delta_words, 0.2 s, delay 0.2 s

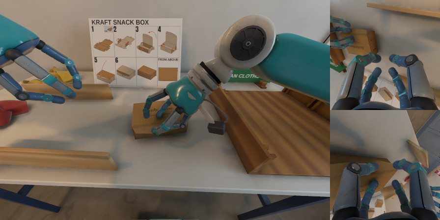R -18 200 193, -65 76 -5, -76 -63 15, 42, tips 0 -26 122, 29 0 123, 0 30 123, -29 0 123. L -202 116 199, 40 90 14, -56 37 -74, 26, tips 0 20 123, 19 0 123, 0 -19 123, -20 0 123. Base. Head 0 40. Camera 1068, 0 64 76, 100 0 0

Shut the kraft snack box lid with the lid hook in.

R right 7 down 13 near 2 tipaway 18 ccw 8 tipleft 5 open 7t500493502i500500500m500500500r499500501 L right 0 open 1t500500500i500500500m500500500r500500500 B500500500
